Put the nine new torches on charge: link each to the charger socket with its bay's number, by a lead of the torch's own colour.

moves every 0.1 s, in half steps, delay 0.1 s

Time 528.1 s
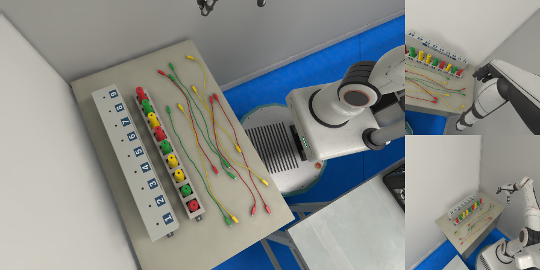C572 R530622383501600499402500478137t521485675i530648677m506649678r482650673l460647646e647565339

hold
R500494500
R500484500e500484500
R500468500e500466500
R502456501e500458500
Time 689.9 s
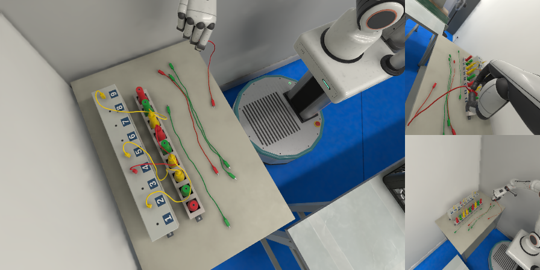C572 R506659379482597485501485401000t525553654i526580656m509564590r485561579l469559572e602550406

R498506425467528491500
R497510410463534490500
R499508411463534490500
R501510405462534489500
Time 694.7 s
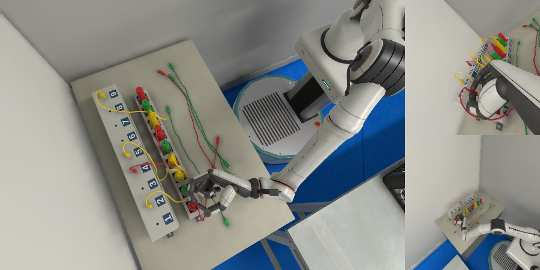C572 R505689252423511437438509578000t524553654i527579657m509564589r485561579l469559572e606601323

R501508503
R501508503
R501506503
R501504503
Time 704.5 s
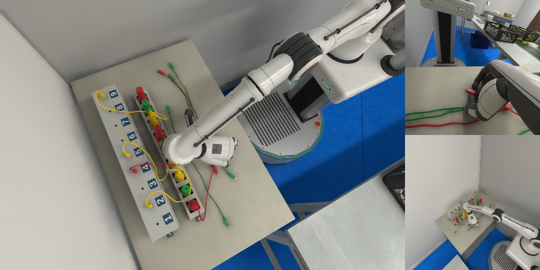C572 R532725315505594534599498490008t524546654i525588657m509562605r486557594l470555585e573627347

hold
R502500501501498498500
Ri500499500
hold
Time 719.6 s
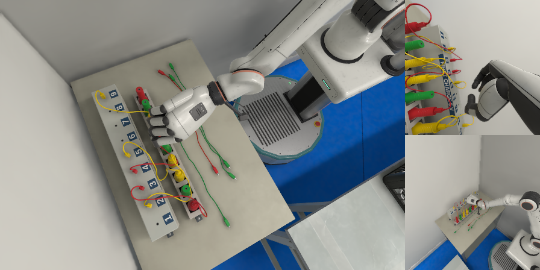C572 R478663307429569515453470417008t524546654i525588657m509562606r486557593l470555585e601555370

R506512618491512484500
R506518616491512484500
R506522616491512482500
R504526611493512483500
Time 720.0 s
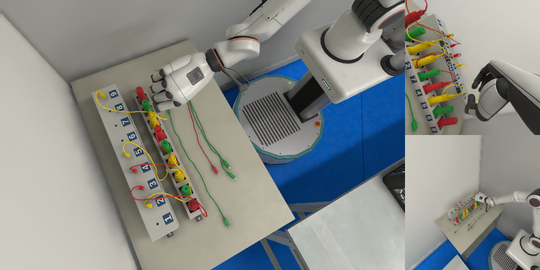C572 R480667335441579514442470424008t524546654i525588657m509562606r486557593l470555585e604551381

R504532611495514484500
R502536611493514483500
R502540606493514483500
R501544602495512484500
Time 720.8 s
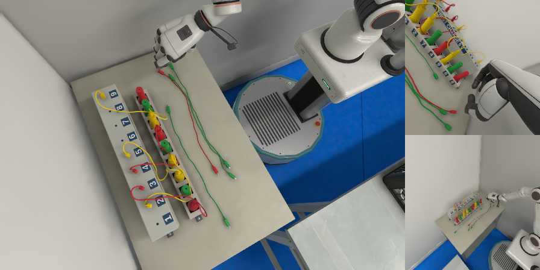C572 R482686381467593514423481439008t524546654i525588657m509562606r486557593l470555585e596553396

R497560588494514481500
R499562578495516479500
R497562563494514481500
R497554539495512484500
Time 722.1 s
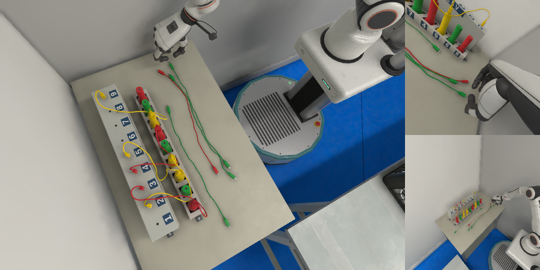C572 R481711403494599509410499456008t524546654i525588657m509562606r486557593l470555585e580568407

R503498499
R503498497
hold
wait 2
R504528493499492502500
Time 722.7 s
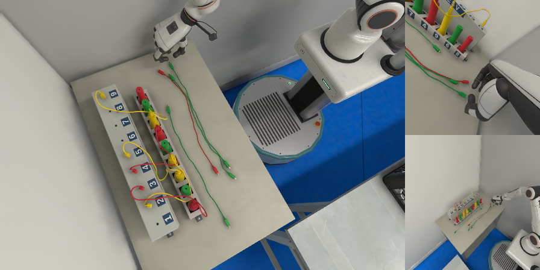C572 R482711403494599509410499456008t524546654i525588657m509562606r486557593l470555585e580568407

R508558488497486501500
R507558492498490499500
R503540497
R503526499
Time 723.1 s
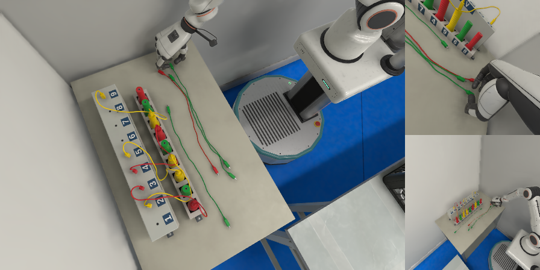C572 R482721401494600508414499449008t524546654i525588657m509562606r486557593l470555585e575574408

R502518501
R500506500
hold
R503500499
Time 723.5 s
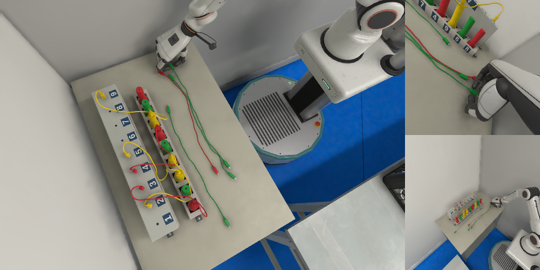C572 R482725401494600507414498449008t524546654i525588656m509562606r486557593l470555585e573577409

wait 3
R503500499502500501500
hold
Ri499500501
hold
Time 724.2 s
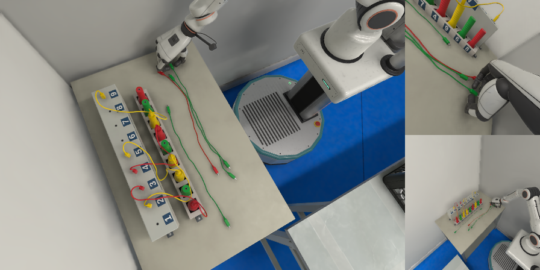C572 R482725401493599508414498450008t524546654i525588656m509562606r486557593l470555585e573577408

hold
R502502501t500504500i500495500
hold
R504502501t500504500
Rt500503500i500496501
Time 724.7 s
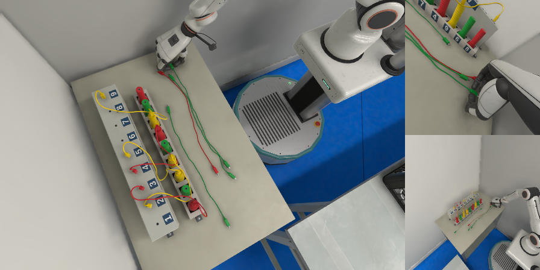C572 R482725401493599508414498450002t524549654i526583656m509562606r486557593l470555585e573577408

Rt500503500i500496501
Rt500503500i500496501
Rt501503498i501497498m499500499l500500499
Rt502511494i502490494m500500496r500501497l500501497
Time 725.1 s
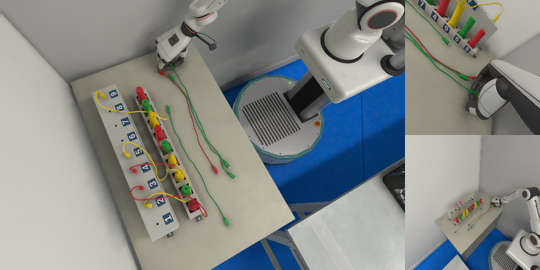C572 R482725401493599508414498450000t524551655i526581657m509562606r486557593l470555585e573577408

Rt503519489i504482489m500499495r500500496l501500496
Rt503521489i504481489m500500495r500500496l501501496
Rt503522489i504480489m500500495r500500496l501501496
Rm500500496r500500496l501501497
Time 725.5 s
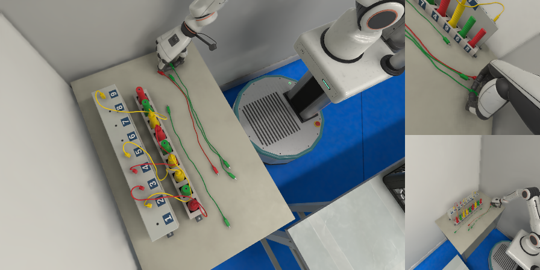C572 R482725401493599508414498450000t525552654i526580655m509562601r486557590l470556581e573577408

R502502501m500500496r500501496l500501497
Rm500500496r500501496l500501497
Rm500500496r500501496l500501497
Rm500500496r499501496l500501497
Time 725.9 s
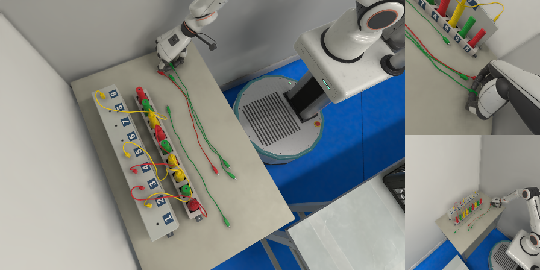C572 R482725401493599508414498450000t525553654i527580656m509562595r486558585l470558577e573577408

R504500501498502499500
R503494503494504500500m500501497r499502498l500501498
R503484503486510504500
R503472499479514505500m500502498r500502498
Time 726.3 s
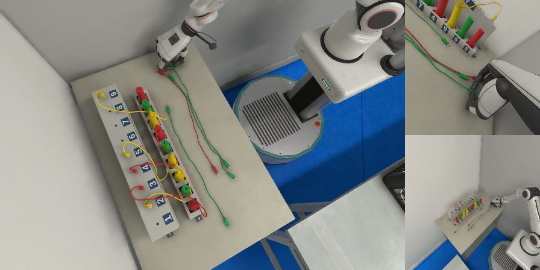C572 R483724401493600505412496452000t525553654i527580656m509563590r486559581l469559573e573577409

R500462494472520507500
R499456485465524509500
R498456476463526510500
R496460469463526510500
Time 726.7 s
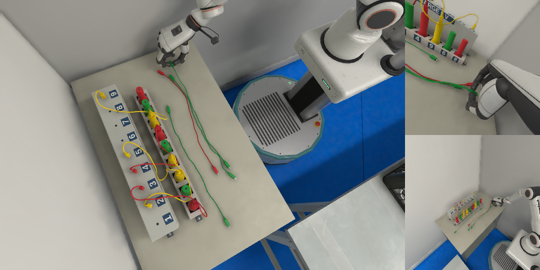C572 R482716397486598484407482469000t525553654i527580656m509564589r486561579l469559572e576574412

R496460463461526510500
R497464459461526510500
R494464456461528510500
R493464453461528510500
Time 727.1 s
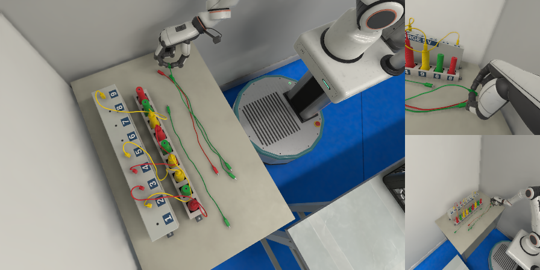C572 R480708388474588461405470496000t525553654i527580656m509564589r486561579l469559572e577572411

R494464449460526512500
R497466448462526512500
R495468446461528510500
R492466442461528510500
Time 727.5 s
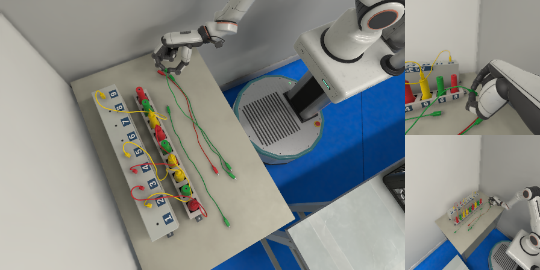C572 R478700378460574447408466521000t525553654i527580656m509564589r486561579l469559572e576572406

R490468442461528510500
R491468440461526510500
R488468437461526510500
R481468432460526512500
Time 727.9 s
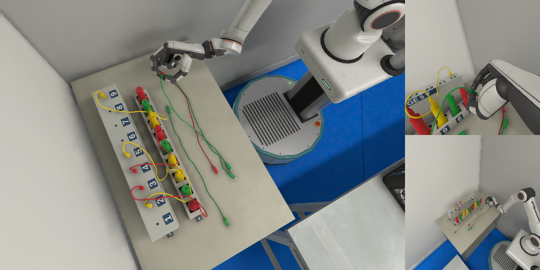C572 R474691364441551437420472552000t524553654i527580656m509564589r486561579l469559572e575574395

R473474430460526512500
R468480426459524509500
R465488431459520507500
R464502443465514505500
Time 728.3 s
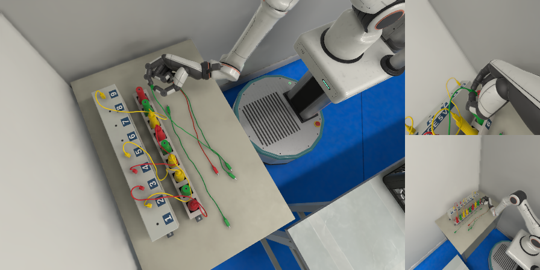C572 R467685349427528438433486573000t524553654i527580656m509564589r486561579l469559572e573579379

R471514461472508503500
R481520481481504500500
R490518492490502499500
hold
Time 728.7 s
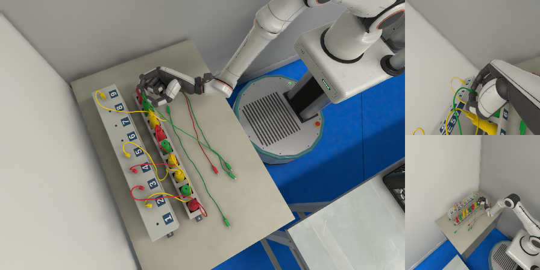C572 R460688342423515438438500578000t524553654i527580656m509564589r486561579l469559572e571588371

hold
hold
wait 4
R501498503
hold
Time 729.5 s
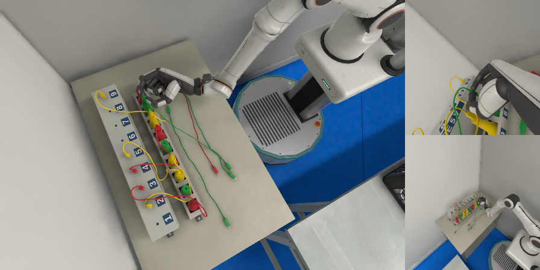C572 R460688342423515438438500578000t524553654i527580656m509564589r486561579l469559572e570589370

hold
hold
R501502503492500499500
R501506503485500499500
R501510503489500501500
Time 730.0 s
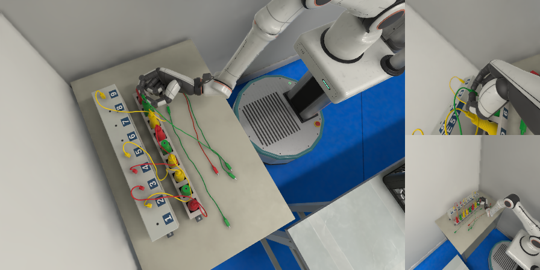C572 R460688342423514438438502578000t524553654i527580656m509564589r486561579l469559572e570589371

R501510503
R503506503
R504504501
R504504501
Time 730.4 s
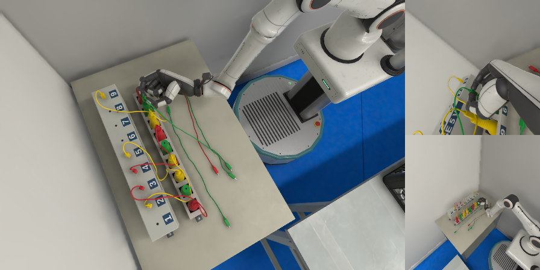C572 R460690342423511437438506578000t524553654i527580656m509564589r486561579l469559572e569591370

R502504501502500501500
R501506503504500501500
R502508501503500503500
R504510501503500503500
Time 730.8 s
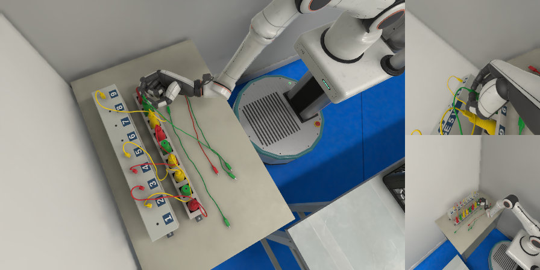C572 R460691342423511438438504578000t525553654i527580656m509564589r486561579l469559572e569592370

R504510501
R502510501504500501500
R502512501
R504514501504500501500
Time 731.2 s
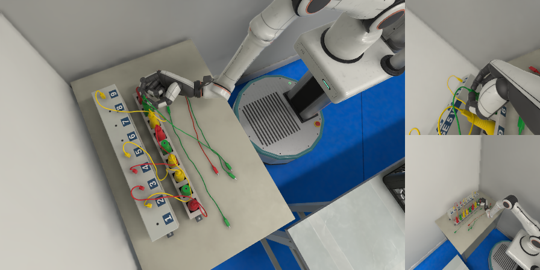C572 R460692342423511438437502578000t525553654i527580656m509564589r486561579l469559572e568594370

R504514501
hold
R504512501500500500500
hold
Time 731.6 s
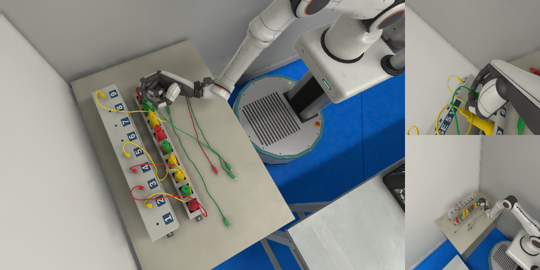C572 R460693342422511438437499578000t526553654i527580656m509564589r486561579l469559572e568595370

hold
hold
R502510501498502493500
R500506500498502487500
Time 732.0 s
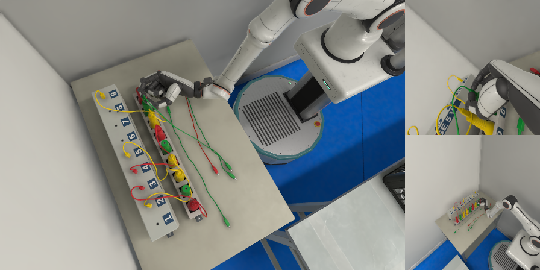C572 R460693342423511438437498578000t526553654i527580656m509564589r486561579l469559572e567595370

R500504500501500485500i504479487
R500504500502500488500
R503510499507500498500
R505516498511500510500
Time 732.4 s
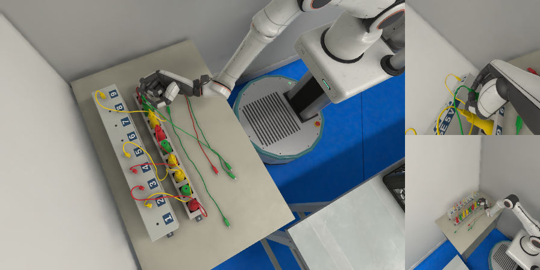C572 R460693342423518438438504578000t527553654i526580656m509564589r486561579l469559572e569591370

R503518499505500504500
R500516500494500492500
R502516501498500493500
R504518501504500499500
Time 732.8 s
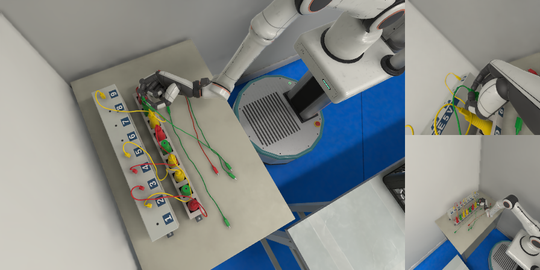C572 R459694342423518439438501578000t527553654i526580656m509564589r486561579l469559572e569592370

hold
hold
R502512501500500500500
hold
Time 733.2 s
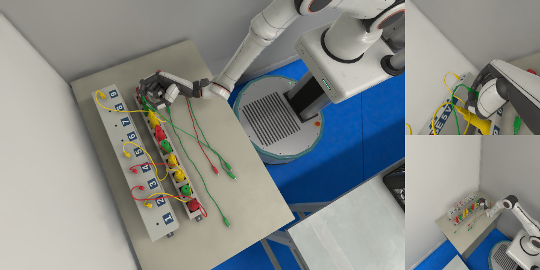C572 R460695342423520439438499578000t528553654i526580656m509564589r486561579l469559572e569593370

hold
hold
R504510501
hold
Rt499521489
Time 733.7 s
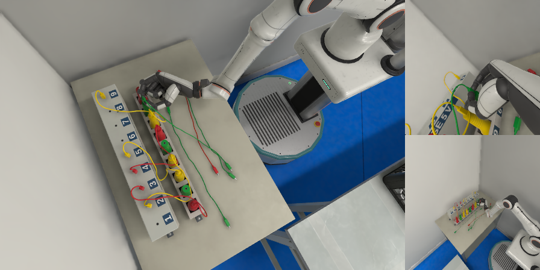C572 R459695342423519439438498578000t528553654i526580656m509564589r486561579l469559572e568593370

R502506501t499512494i502488493
R502498501t500501500i500499500
R502492501t500499500i500501500
R503492503t500498500i500502500
R507492504t500498500i500502500
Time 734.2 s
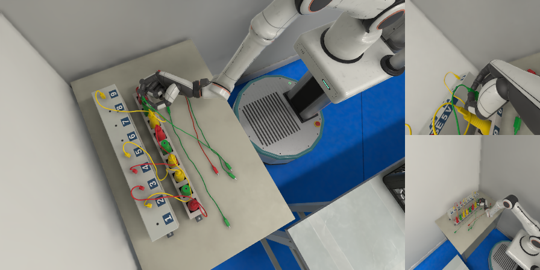C572 R460695342423520439438499578000t527551655i526581656m509564589r486561579l469559572e569592370

R514490509t501498500i500502500
R518486515t499495500i499505500m500499505r500498503l500499502
R524482521t498496500m500499508r500497509l500499505
R524482521499498502500t497497500m500499508r500499507l500498505
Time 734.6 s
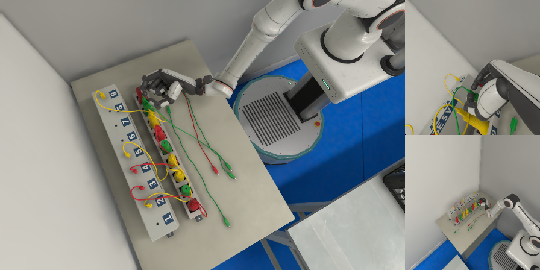C572 R462693344423520439438499578004t528548655i526584656m509564590r486560580l469559573e570590371

R519486517504494501500m500500509r500499504l502496505
R523486514509488499500m500499507r500500503l501497505
R537484515514482496500m500498505l501499506
R554486508518474496500m499500503r500500503
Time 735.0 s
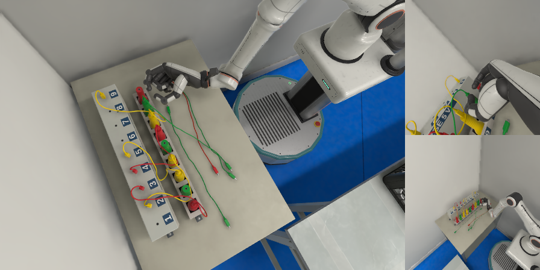C572 R468690348427523436433496574008t525545655i525587656m509562602r486558589l470555581e571585375

R570494492523468495500m499500503r500500503
R577502474525462494500r500500503
R574506458525460494500
R571510446525458494500r500499502
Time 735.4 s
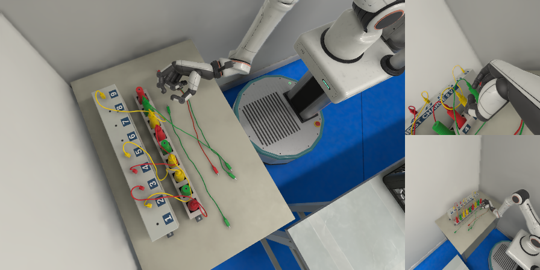C572 R481689345442536427419488558008t525545655i525588657m509561605r486558592l470556584e575576382

R570514439523458493500
R566516438523458495500m500501500
R567516434523458495500
R568516432523458493500
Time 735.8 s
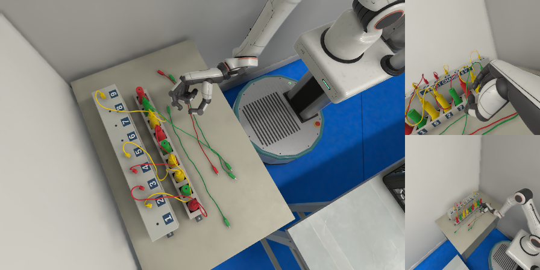C572 R500694331470554421405484525008t525545655i525588657m509561605r486557594l470556584e579571383

R568518432525458494500
R568518430525458496500
R566520432524458498500
R563520433524458498500
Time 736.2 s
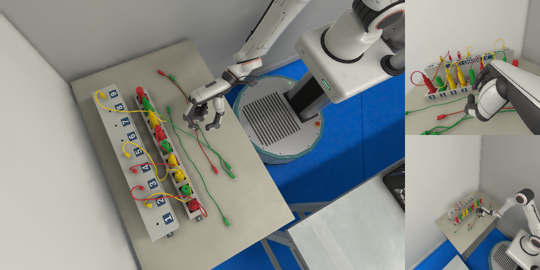C572 R516699316496568427401486493008t525545655i525588657m509562605r486557594l470556584e583567380

R563522435525458496500
R561524440526460498500
R556526443525460500500
R545528454523464500500
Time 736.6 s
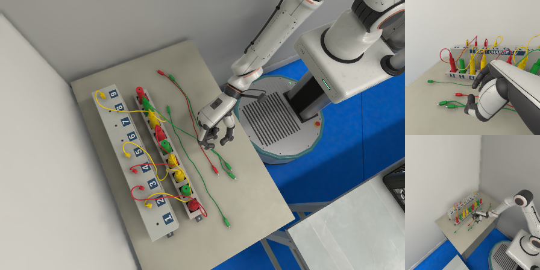C572 R530706303517580443408491461008t525545655i525588657m509562605r486557594l470556584e586565374

R528530467523470501500
R515528482518476504500
R506520494511484504500
R500510500506492502500
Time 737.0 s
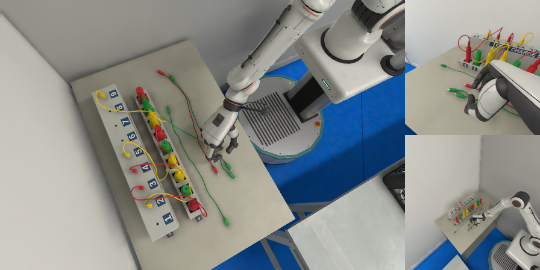C572 R536713298526588460419498442008t525545655i525588657m509562605r486557594l470556584e587567369

hold
R501500503
R501498503500500500500
hold
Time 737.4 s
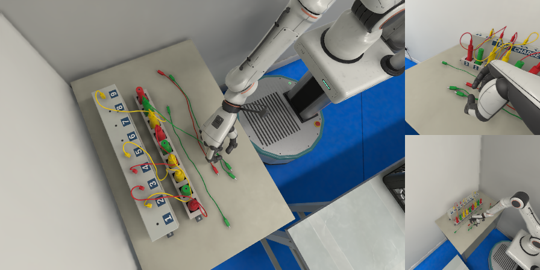C572 R536714298526589462420498440008t525545655i525588657m509562605r486557594l470556584e586568368

hold
hold
R515502486
R527506469500502500500
R532514462
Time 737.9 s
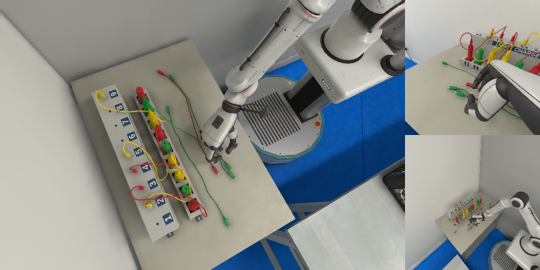C572 R536714298526589462420498440008t525545655i525588657m509562605r486557594l470556584e587568367

R530518468502502501500
R519526483
R506530496
R499526502
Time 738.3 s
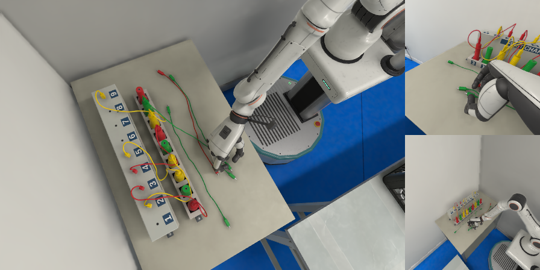C572 R542717290526589463419499441008t525545655i525588657m509562605r486557594l470556584e588570361

R499518502
R501508503
R501504503
R505502504
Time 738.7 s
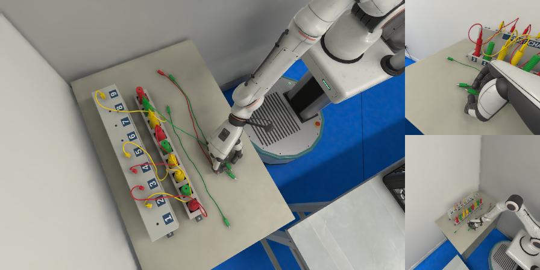C572 R543723290526589463419499441008t525545655i525588657m509562605r486557594l470556584e585574360

R508504507
R506506506
R500506506
hold
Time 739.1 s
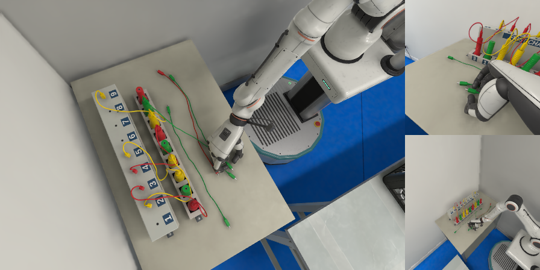C572 R543724291526589463419499441008t525545655i525588657m509562605r486557594l470556584e585574360

R499500502
Rt499500500
hold
hold
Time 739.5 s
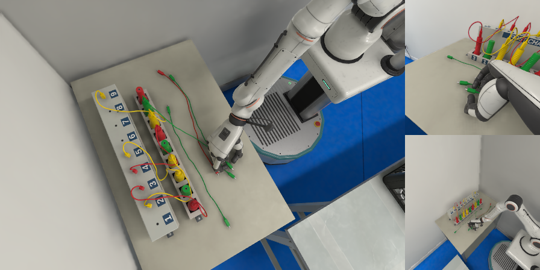C572 R543725291526589463419499441008t525545654i525588657m509562605r486557594l470556584e585575360

hold
Rt498501500
Rt499505500i501495500
hold
Ri501495500
